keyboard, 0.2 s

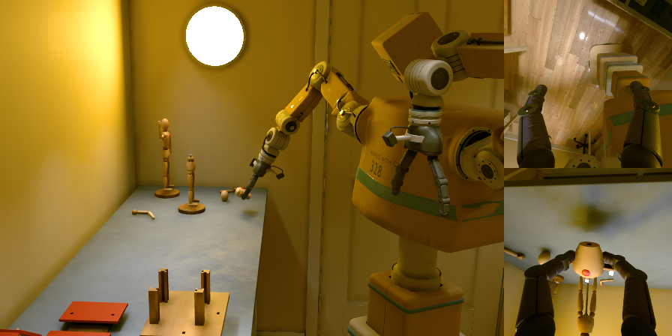R -18 588 1994, -47 88 10, -14 4 -99, 37, tips 0 -26 145, 0 27 146. L 328 324 1073, 0 100 0, -38 0 93, 126, tips 0 75 146, 0 -74 147. Base. Camera 660, 0 24 97, 100 -1 0

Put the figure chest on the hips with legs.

R> a13 r23 i2 e1 j11 x14
